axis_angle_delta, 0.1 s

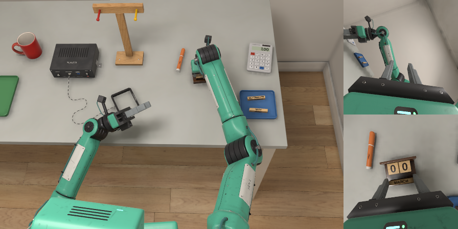R 842 -294 48, 34 1 -94, 4 -100 0, 69. L 606 -64 204, 15 -90 41, -61 24 75, 40. Camera -61 -185 1286, 50 2 -87, -5 -100 -6

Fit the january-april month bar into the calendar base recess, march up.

right position: 0.0 0.0 -0.7; gripper: 5.9
left position: 0.0 0.0 0.0
